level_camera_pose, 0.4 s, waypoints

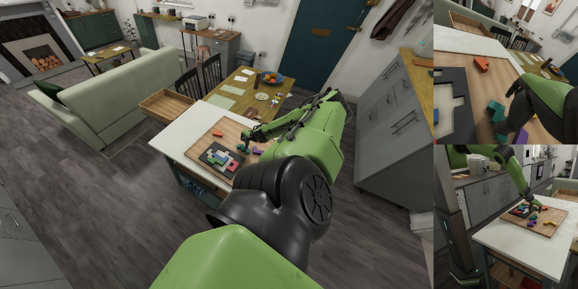R 163 689 552, -10 99 -2, -13 0 99, 42, tips 15 8 125, 15 86 126, 6 44 74, -10 40 66. Base. Head -53 52. Camera 762, 0 78 62, 100 0 0
R541672388490599498487500599042t500500500i500500500m500500500r500500500 B500500500 E500500

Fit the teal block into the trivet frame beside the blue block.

R541681388489599498487500599041
